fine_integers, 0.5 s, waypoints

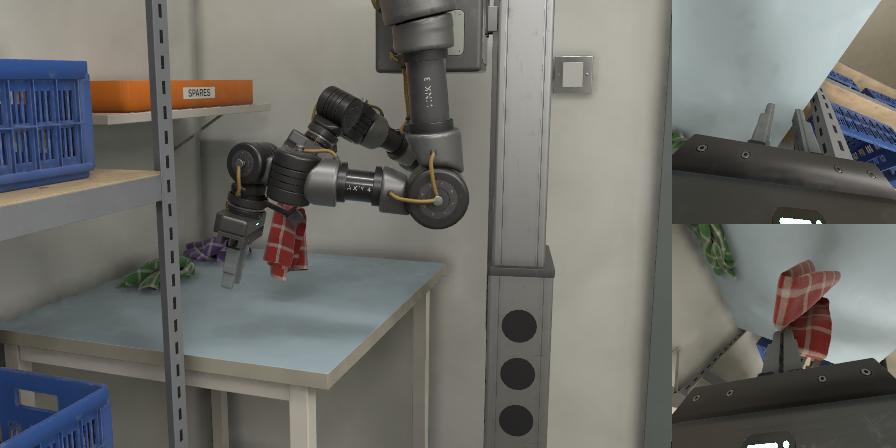R 355 -49 1008, 49 26 -83, -86 -2 -51, 2. L 375 243 899, 24 -1 -97, 0 100 -1, 26. Base. Camera -78 1489 1236, 21 -96 -18, -98 -21 -1
35481,-4940,100796,-18998,17316,-2621,247,37458,24266,89923,48,28991,-81,2600,0,0,0

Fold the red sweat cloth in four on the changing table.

32476,-5237,98124,-19128,17713,-2150,318,37463,24268,89931,47,28994,-82,2600,0,0,0
